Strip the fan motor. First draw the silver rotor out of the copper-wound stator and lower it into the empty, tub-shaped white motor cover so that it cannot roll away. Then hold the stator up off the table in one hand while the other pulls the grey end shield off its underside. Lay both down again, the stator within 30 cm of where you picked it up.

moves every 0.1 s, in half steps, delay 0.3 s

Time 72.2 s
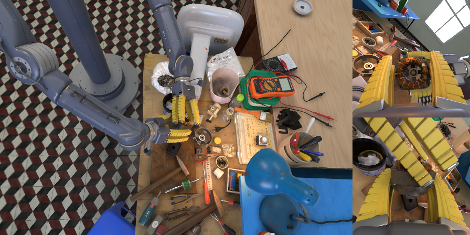C568 R521708319573560532560466427076e409641342 L527698320511516402433428481085e488649447

L488504499490490497460
L492504501492490499460
L496502500494492500460
hold
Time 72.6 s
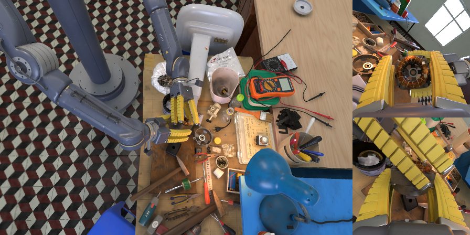C568 R521708319573560532560466427076e409641342 L526698319515512402434428481085e483651446

L498500500498500500460
L498498500500502500490
R500496498502500500500 L498500500500500500490
L498498500500500500490
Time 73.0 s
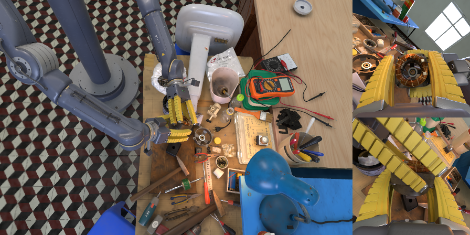C568 R521707319573560533560466427076e409641342 L525699319521508402434427481077e479652444

hold
R500496500
hold
hold
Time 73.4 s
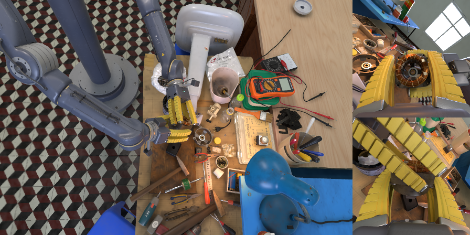C568 R520707319573560533560466427076e409640342 L525699319521508402434427480076e478652444

hold
R500496500502500500510
R500496500502500500507
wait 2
L498498500
hold
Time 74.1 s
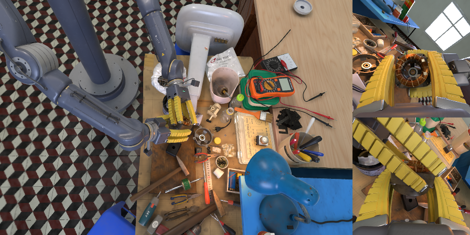C568 R520707319573560533560466427077e409640342 L525699319521508402434427480076e479652444

hold
hold
R498504498500500502500
R496506496498500504500
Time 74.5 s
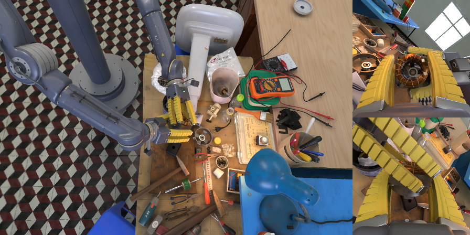C568 R521707319574559533560466427087e409640342 L524700319521508402434427480076e478652444

R494510494496502504500
R489512493496502504500
R489514493496502506500
R492512495
R494510498496500504500
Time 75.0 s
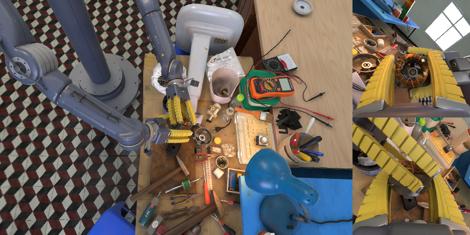C568 R521707318573561532560466427086e408640341 L524700319521508403434427480076e478652444

hold
R498504500
hold
R500500500500500500460
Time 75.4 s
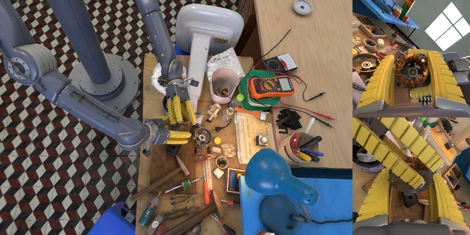C568 R519709317572563530560467427087e408640341 L524700319521507402434427481076e478652444

R498500502500500500460
R498500502500500500460
hold
R500500498500500500490
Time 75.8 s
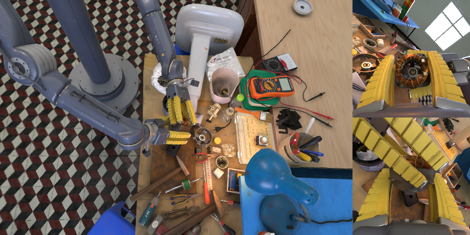C568 R519709317571564529560466427087e408640341 L524699319520508402434427481076e478652444

R500500498500500500490
R500500498500500500490
hold
hold
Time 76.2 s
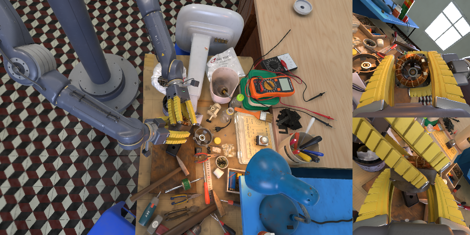C568 R519709317571564529560466427078e407640341 L524699319520507402434427481076e478652444

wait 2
R496502498 L502496502
R494504494 L504494504
R491506493 L508494505500502502500
R489508489500500500500 L513492507
R487512487 L515492507
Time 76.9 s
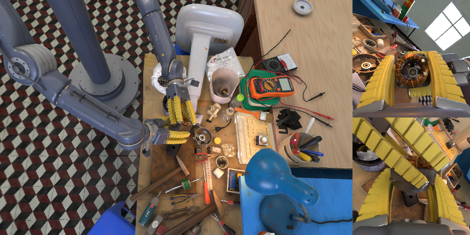C568 R519709317571564529560466428078e408640341 L524699319520507402434427481076e478652444

R483514485 L515492509502502502500
R481514483500500500500 L517490511
R479516481
hold
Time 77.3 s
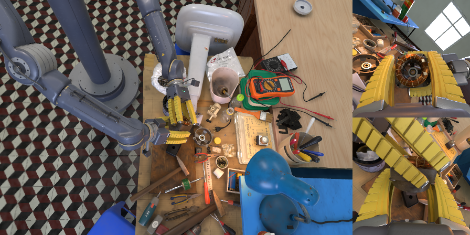C568 R519709317571563530560466428078e408640341 L525699319520507402434427481076e479651444

R481514483 L517492511
hold
L500494500
R502496502 L496496496
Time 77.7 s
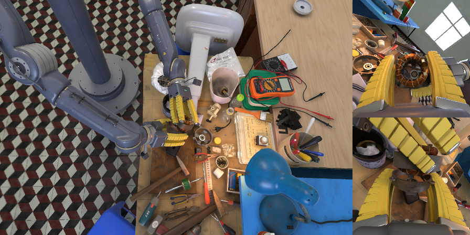C568 R516712315571563530560466428078e408640341 L527698320520508402434427481076e481652446

R502494504 L496498496
R502496504
hold
hold
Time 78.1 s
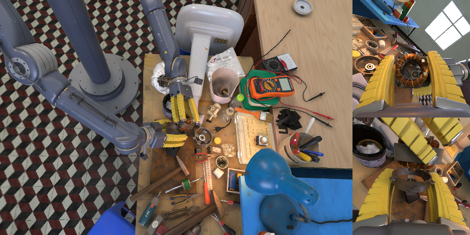C568 R517711315571563530560466428078e408640341 L527698321519509402434427481076e481652447

hold
hold
hold
hold
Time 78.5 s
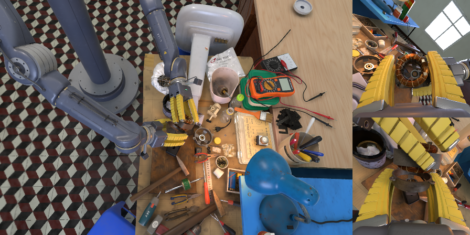C568 R517711315571563530560466428078e408640341 L526698321519509402434427481076e481652446

hold
hold
hold
hold
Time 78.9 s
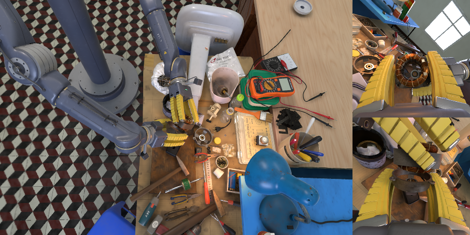C568 R517711315571563530560466428078e408641341 L526698321519509402434427481076e481652446

hold
hold
hold
hold
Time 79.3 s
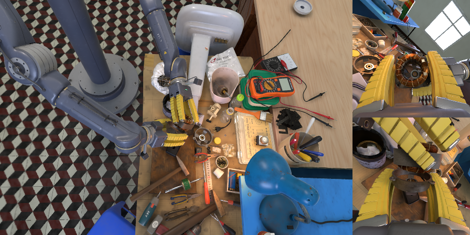C568 R517711315571563530560466428078e408641341 L527698321519509402434427481076e481652446

hold
R494500498
R488500495
R475500490496500500500e467504482
R465500488492498499500
R451502487484494497500
R443502494476490496500
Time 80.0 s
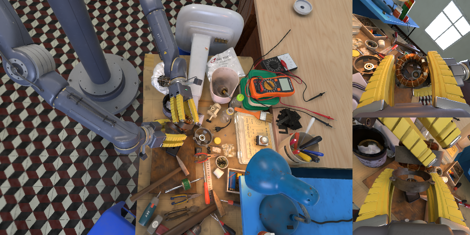C568 R516711315571563530560466428078e406641341 L526698321519509402434427481076e481652446

R442500500468490494500 L498498500
R444502506465488492500 L498498500502500498500
R449504514463486493500 L496500498504502496500
R451504519463486493500 L496502498506504496500
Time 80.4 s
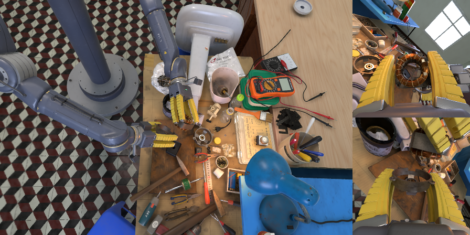C568 R504711313572566522563453438078e388644335 L526698321519509402434427481076e481652446

R456504527463488493500 L492506499508504493500
R460504531463488493500 L492508499510504493500
R466504534461488493500 L488510497511506491500
R468506536461486493500 L488508497513508489500
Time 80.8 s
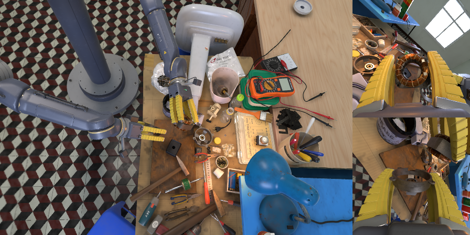C568 R495712316573567512565438456078e375646333 L526699320518511402432430480076e481652447

R475504540461486493500 L488510497515508487500
R479504540461488493500 L490512499515508487500
R483504541461490493500 L488512499515508487500
R487506541461488493500 L488514499515506489500
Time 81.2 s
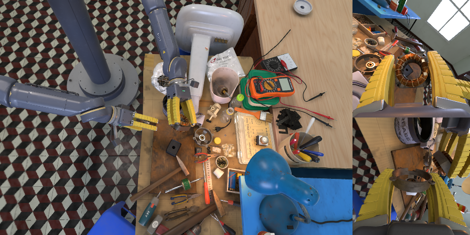C568 R488713323576565501564426481078e362650335 L523701320515518403426437477076e483652448

R491506541462488495500 L488514499515506489500
R495506540462488495500 L490514499515508489500
R497504540461488493500 L488512499515508487500
R501506540463488493500 L488514499515508487500
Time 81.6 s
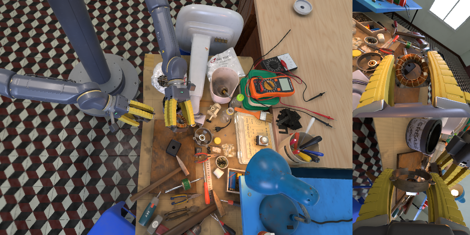C568 R485714332579560490561421508078e355658344 L520704319512527404419446475076e486651449

R503506538463488493500 L488514499515506489500
R507506536461488493500 L490516501515506489500
R509506535461488493500 L490514501515508489500
R510508533461488493500 L490516501517508489500
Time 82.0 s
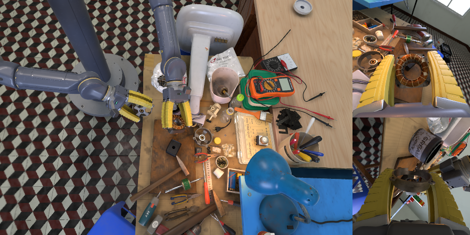C568 R484715340583553482556424534078e351665355 L518707319510536407413457475076e490648448

R512508529461488493500 L490516501517506487500
R512510527461488493500 L490516501515506487500
R512508525461488493500 L488516503515508489500
R514510521461488493500 L490516503517508489500
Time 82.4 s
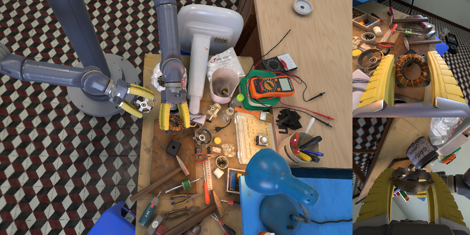C568 R486717347587543476548435559078e351671367 L516711319509545411409468475076e494643445

R513512519464488495500 L490516503517506489500
R513512517464490495500 L492516503515506489500
R513514513461490493500 L492518503515506487500
R513516513461488493500 L492520505517508487500
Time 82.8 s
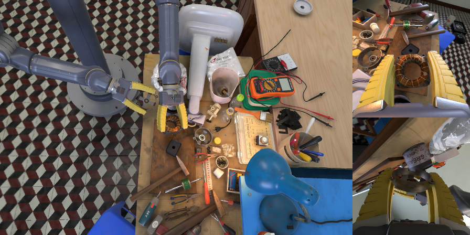C568 R489719351591531474539452579078e353676379 L513715319509553416405479477076e496636441

R511520511461488493500 L490520503517508489500
R509520507464488495500 L492520505515506489500
R509522507466490494500e545502541 L492518505513504489500
R508524503470490496500e542500521 L494518504513504491500
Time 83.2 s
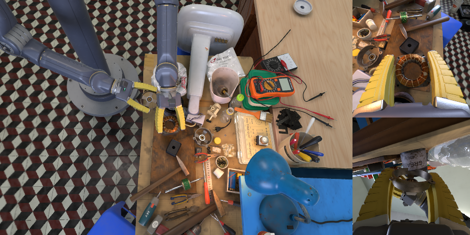C568 R492722354595520475530474592078e359680395 L511719320510561421403490480076e495630435

R506526504478492496500e539498515 L498514502510502495500
R504528504486496497500e534498506 L500512500
R502526502492498499500e524498500 L498512502502500498500
R502522500 L498508500
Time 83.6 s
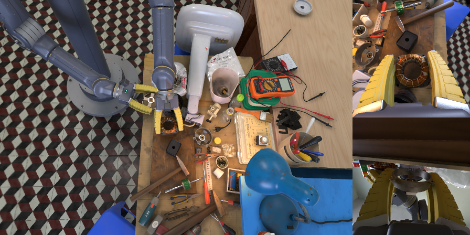C568 R493727355597511479522495597078e368681405 L510724321511567427401498483076e491627428

R500516498 L500506500
R500512500
hold
hold
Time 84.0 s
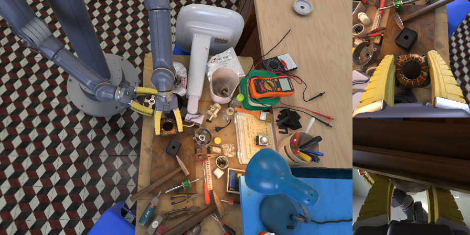C568 R494732356598508480520500598078e374680405 L510726321512568427401500483076e487629427

hold
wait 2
R498502500500500500513 L502502500500500500522
R498500500
hold
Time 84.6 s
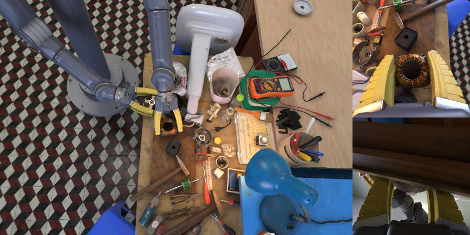C568 R494733356598509480520500598078e375680405 L510726321512568427401500483076e486630427

hold
hold
hold
R500498500 L498500500
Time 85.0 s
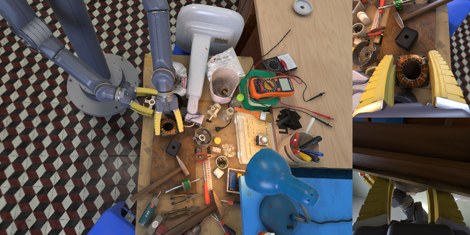C568 R494733356597509480521500598079e375680405 L510727321512568427401500483085e485631427

R496496502 L498496502
R486492503 L498486506
R476488506 L499476510
R462482507 L497464516
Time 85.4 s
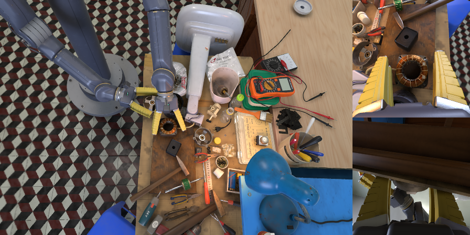C568 R494733356598509480520500598093e374680405 L510726321512568427401500483100e485630427

R451472510 L496452522
R439464512 L498440528
R435454515 L496432530e574430527
R435450515 L494422534e575432537
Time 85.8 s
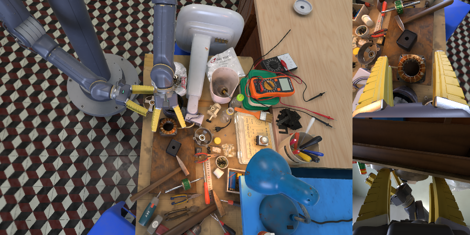C568 R488730357597509480521500598093e368681407 L510721323512568427401500483100e495623428

R441450512 L495414536e573430541
R457462509 L495410538e563420536
R472476506 L493412537e552420528
L494428530e538432521
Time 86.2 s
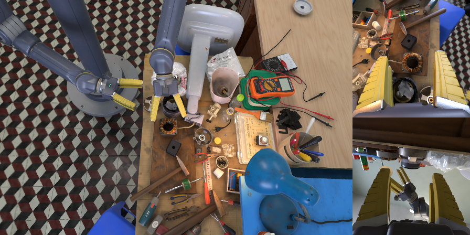C568 R473719360597510480521500598093e344680408 L509703331513568427401500483100e514604435

R496496500 L495448520e525452516
L499472510e513474509
L500488504e504488502
Le500496500
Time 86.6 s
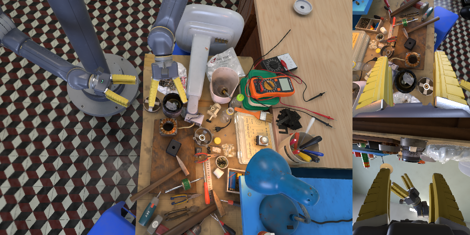C568 R469716361597509480520500598093e339679408 L507689337512568427401500483100e521592440

hold
hold
hold
hold
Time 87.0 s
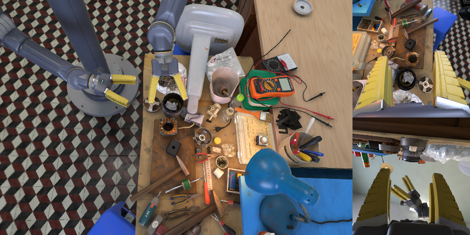C568 R469716361598509480520500598093e340679409 L507687338512568427401500483100e523589441

hold
hold
hold
hold
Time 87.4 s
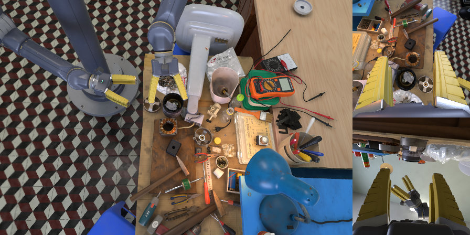C568 R469716361598509480520500598093e340679409 L507687338512568427401500483100e523589441

hold
hold
hold
hold
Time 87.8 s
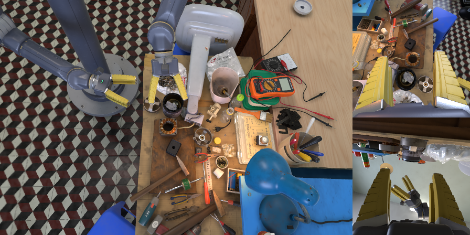C568 R469716361598509480520500598093e340679409 L507687338512568427401500483100e523589441

done
